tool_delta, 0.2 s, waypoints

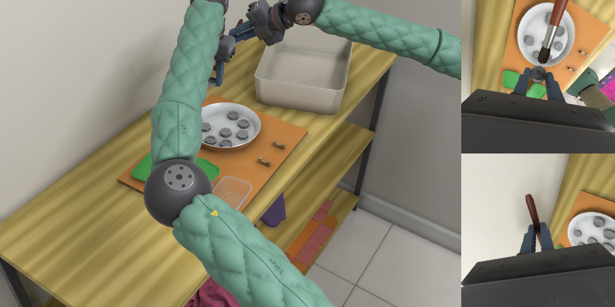R 13 714 1250, -81 53 27, 55 83 2, 11. L -48 757 1107, 0 100 0, 93 0 -36, 32. Camera 972, 0 67 74, 100 0 0

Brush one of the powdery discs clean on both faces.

R500499500500500500490 L499500500500500500495
